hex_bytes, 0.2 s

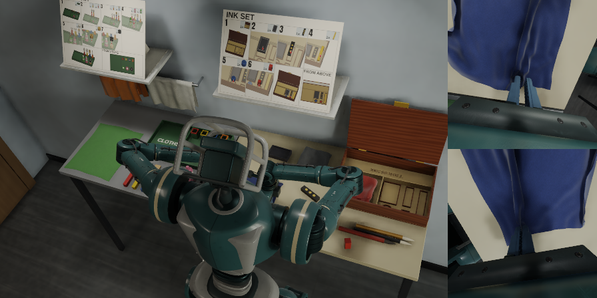R -40 1497 1001, -3 100 -2, 40 3 91, 3. L -230 1496 1082, 12 99 -9, -40 -4 -92, 11. Base. Camera 1512, -11 75 65, 99 15 0

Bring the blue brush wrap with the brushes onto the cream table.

80280D8047E67F0801E948007F580982B7CB7FED84800800800
